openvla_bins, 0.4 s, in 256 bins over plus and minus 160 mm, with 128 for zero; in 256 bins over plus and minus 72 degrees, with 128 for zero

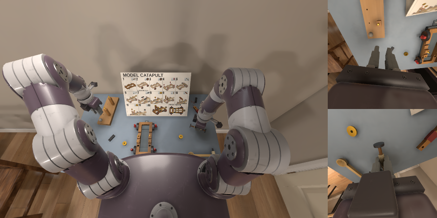R 209 115 804, 1 54 84, 36 -78 50, 13. L -371 16 743, 1 54 84, 94 28 -18, 21. Base. Head 0 57. Camera 806, 0 -54 -84

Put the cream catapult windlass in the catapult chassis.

47 118 105 128 122 118 0 128 128 128 128 128 128 56 128 128 128 128 128
